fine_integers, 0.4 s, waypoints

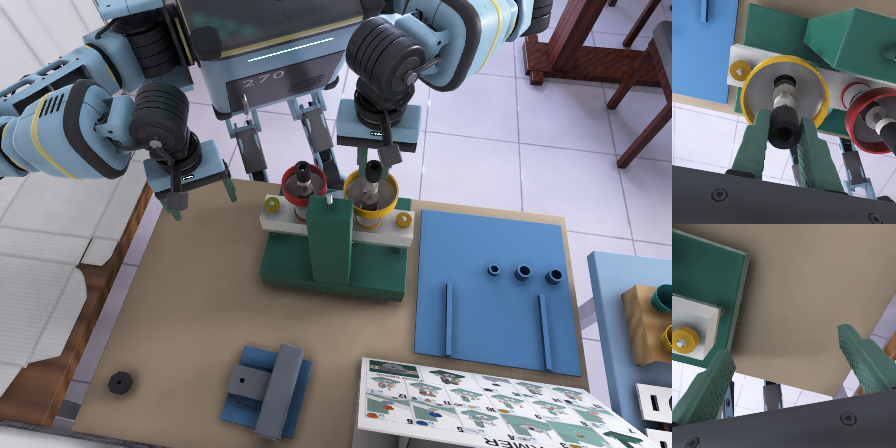R 387 -243 241, 0 1 -100, 0 -100 -1, 88. L 489 29 326, 0 0 -100, -50 -87 0, 24. Base. Camera 859 -180 871, -47 18 -86, 38 93 -1
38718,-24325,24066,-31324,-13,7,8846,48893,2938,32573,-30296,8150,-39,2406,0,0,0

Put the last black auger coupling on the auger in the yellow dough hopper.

38727,-24326,24073,-31324,-16,1,8846,48753,2867,32447,-30343,8259,28,0,-3,7,1
